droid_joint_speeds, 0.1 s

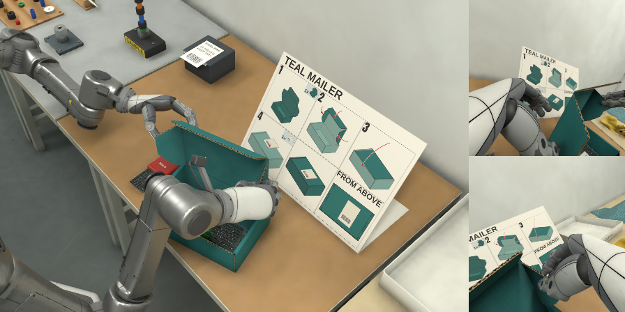R joints 20 15 1 130 14 -87 71, 641 -258 191, 49 60 -63, 79 -61 2, 0, tips 18 45 133, 24 61 134, 6 58 136, -11 55 131. L joints 39 49 -64 124 -6 -34 128, 567 -11 157, 10 -87 -48, -98 -1 -18, 54, tips 13 -15 134, 25 -85 136, 7 -85 136, -11 -86 131. Torso joints 665. Base. Camera 257 -841 1047, 33 59 -74, 87 -49 0

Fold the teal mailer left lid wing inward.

[-0.05, -0.03, -0.03, 0.05, -0.05, 0.05, -0.01, 1.00, 0.000, 0.000, 0.000, 0.000, 0.000, 0.000, 0.000, 0.000, 0.000, 0.000, 0.000, 0.000, 0.03, -0.15, -0.04, -0.02, -0.02, -0.13, -0.03, 0.47, 0.000, 0.000, 0.000, 0.000, 0.000, 0.000, 0.000, 0.000, 0.000, 0.000, 0.000, 0.000, 0.000, 0.000, 0.000, 0.00]
